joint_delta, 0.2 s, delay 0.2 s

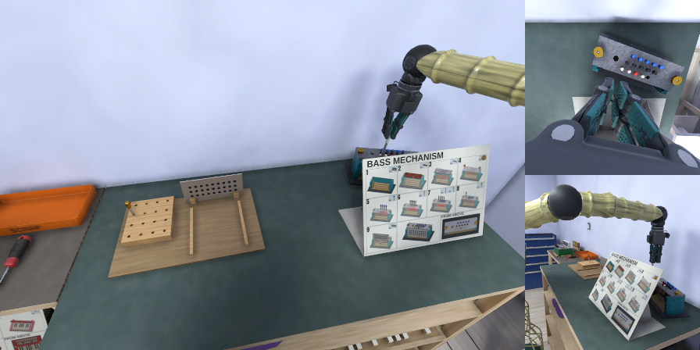R joints 115 55 61 76 -73 -83 28, 846 -516 242, 2 3 -100, -19 -98 -4, 9. Torso joints 687. Base. Head -5 41. Camera 135 -9 694, 75 -7 -65, -9 -100 0

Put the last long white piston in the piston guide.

R485497500391506486415499 B500500500
